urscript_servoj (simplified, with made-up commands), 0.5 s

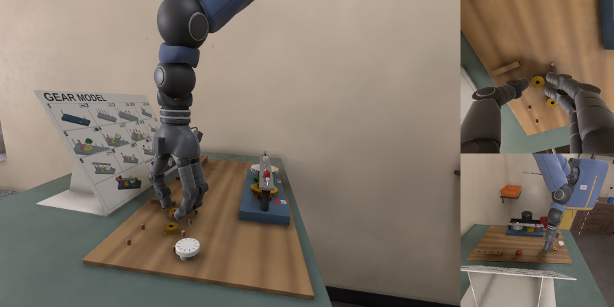R joints -45 135 14 112 -43 14 -8, 669 -485 40, 0 -1 -100, -87 50 0, 31, tips 0 -27 176, 15 26 178, -15 26 178. Torso joints 604. Base. Camera 543 -32 272, 3 -97 -24, -100 -4 6
servoj([-0.7795, 2.3568, 0.2486, 1.9624, -0.7577, 0.2449, -0.1335])
rq_move(203)
set_thumb([0.000, -0.027, 0.176])
set_index([0.015, 0.026, 0.178])
set_middle([-0.015, 0.026, 0.178])
set_torso([0.604])
set_base([0.000, 0.000, 0.0000])

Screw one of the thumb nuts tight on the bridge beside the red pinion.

servoj([-0.7907, 2.3495, 0.2489, 1.9656, -0.7442, 0.2240, -0.1333])
rq_move(205)
set_thumb([0.000, -0.025, 0.176])
set_index([0.015, 0.024, 0.178])
set_middle([-0.015, 0.024, 0.178])
set_base([0.000, 0.000, 0.0003])
